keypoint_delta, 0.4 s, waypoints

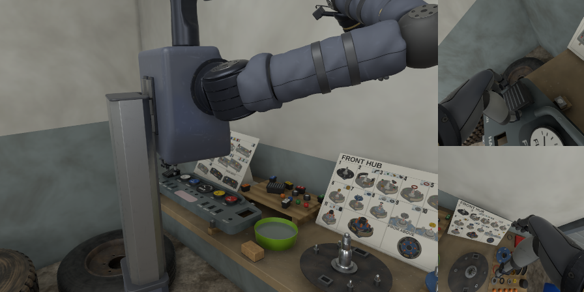R 386 54 858, 0 100 0, 91 0 41, 96, tips 15 -12 123, 21 106 124, 4 106 125, -13 107 122, -28 104 102. L -268 561 1546, 0 100 2, 64 1 -77, 34, tips 14 -13 124, 14 -80 125, 6 -45 63, -10 -43 56, -22 -41 51. Base. Camera 1492, -1 27 96, 100 3 0

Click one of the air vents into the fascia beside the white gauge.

R500500504501500498501500498 L504491505485499506505500482t503476496i503522496m500500500r500500500l500500500 B500500499
